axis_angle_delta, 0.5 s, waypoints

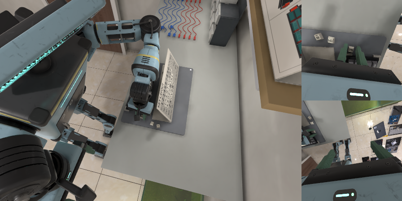R 344 -262 335, 0 0 -100, 0 -100 0, 110. L 400 46 29, -1 -14 -99, -99 13 -1, 26. Base. Camera 530 -233 770, -12 46 -88, 97 24 -1

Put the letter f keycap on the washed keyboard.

right position: 0.0 0.0 0.0; rotation: 0.09 0.95 0.29 0.1
left position: 0.0 -0.1 -0.2; rotation: 0.01 -0.97 0.23 0.1; gripper: 0.9
base: 0.0 0.0 0.0
